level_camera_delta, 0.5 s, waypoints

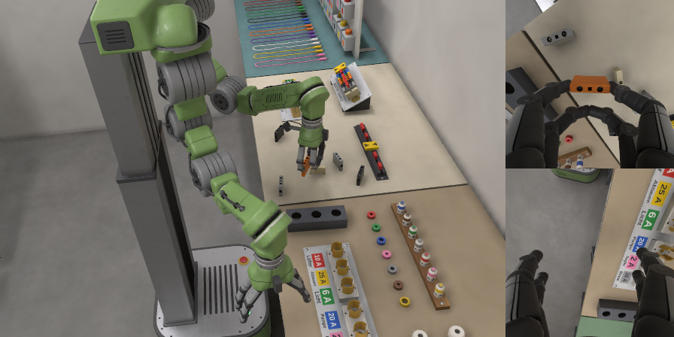R -21 915 612, 0 100 0, 95 0 30, 126, tips 18 -74 147, 18 74 147, -18 74 147, -18 -74 147. L 114 961 1129, 0 100 -1, 42 1 91, 44, tips 18 30 146, 18 -30 147, -18 -5 139, -18 4 139. Base. Camera 1057, -5 65 76, 100 7 0

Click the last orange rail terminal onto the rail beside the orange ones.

R500499501i500500500m500500500r500500500 L505492631501532500486t500450470i500565448m500538467r500462467 B500500500
